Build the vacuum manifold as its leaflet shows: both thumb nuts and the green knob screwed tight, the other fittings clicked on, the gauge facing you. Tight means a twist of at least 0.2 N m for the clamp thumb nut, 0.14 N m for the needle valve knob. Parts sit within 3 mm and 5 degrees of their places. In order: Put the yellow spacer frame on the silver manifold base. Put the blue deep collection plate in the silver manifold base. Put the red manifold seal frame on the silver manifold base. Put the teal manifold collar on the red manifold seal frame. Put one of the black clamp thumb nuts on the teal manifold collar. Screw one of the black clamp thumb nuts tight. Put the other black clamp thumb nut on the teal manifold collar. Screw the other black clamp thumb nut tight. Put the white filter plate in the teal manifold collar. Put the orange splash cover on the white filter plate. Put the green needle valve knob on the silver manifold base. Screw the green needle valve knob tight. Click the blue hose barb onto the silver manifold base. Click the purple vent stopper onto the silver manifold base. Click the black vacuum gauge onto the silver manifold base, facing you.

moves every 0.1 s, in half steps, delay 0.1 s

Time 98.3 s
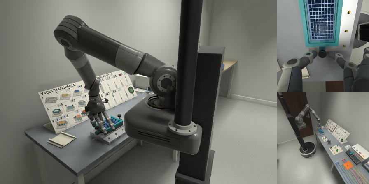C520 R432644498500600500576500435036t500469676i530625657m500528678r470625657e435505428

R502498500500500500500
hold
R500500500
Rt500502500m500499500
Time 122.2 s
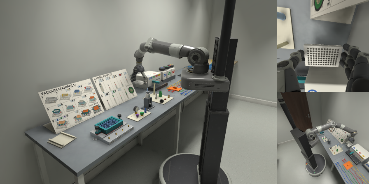C520 R499632712498600502418497558123t500427677i530573678m500573679r470572678e525536620

R493374470498494498500
R489382453498490498500
R484392434498486498500
R480402415498482500500
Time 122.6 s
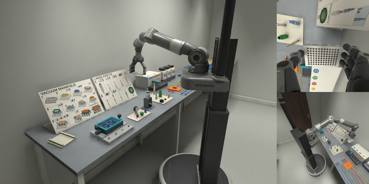C520 R498606704498600502415497552123t500427677i530573678m500573679r470572678e524517611

R474418401500478500500
R472434391500476498500
R470448382498474498500
R470460378498472498500
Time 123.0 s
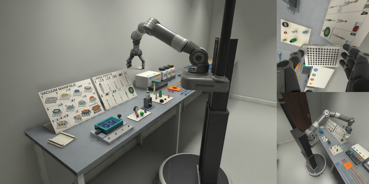C520 R492589682497600502407497538123t500427677i530573678m500573679r470572678e522500591

R470468378498472498500
R469474376498472498500
R467478374498472498500
R468484372498472498500
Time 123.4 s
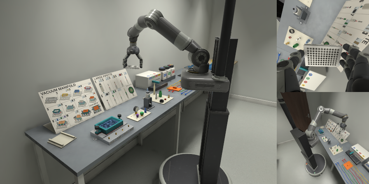C520 R485582655497600502402497517123t500427677i530573678m500573679r470572678e524489568

R468486372498472498500
R469490374500472498500
R469492374500472500500
R470496372498472500500
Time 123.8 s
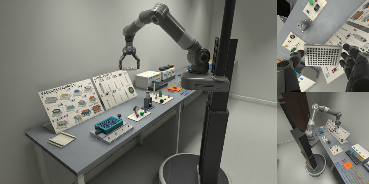C520 R478579627498600502400498496123t500427677i530573678m500573679r470572678e530482549

R467498374498472498500
R467500374498472498500e535484446
R469502374498472500500e536486452
R471506374498472500500e531494453
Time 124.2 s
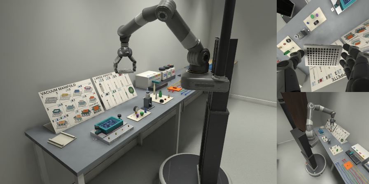C520 R471579599498600501403498475123t500427677i530573678m500573679r470572678e538478534

R469508376500472500500
R467510374500472500500
R469514374498472500500
R471520376498472500500
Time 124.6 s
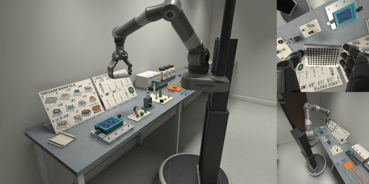C520 R464581571498600501411499454123t500427677i530573678m500573679r470572678e544478523

R470524378500472500500
R470532378500474500500
R470538380498474502500
R473552387498474502500
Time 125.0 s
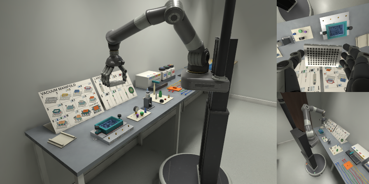C520 R457587544499600500422499437123t500427677i530573678m500573679r470572678e545482514

R475564395500476500500
R477582408500480500500
R481598427498484502500
R489610453498490502500
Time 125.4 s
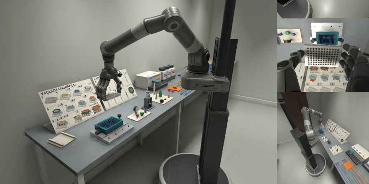C520 R452603522499600500434500425123t500427677i530573678m500573679r470572678e542492505

R493612472498494502500
R496608487500496502500
R497596495
R498574500
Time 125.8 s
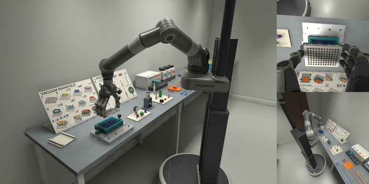C520 R450627516499600500438499421123t500427677i530573678m500573679r470572678e535506500

R500550502
R502538502
R502534500
R502528502
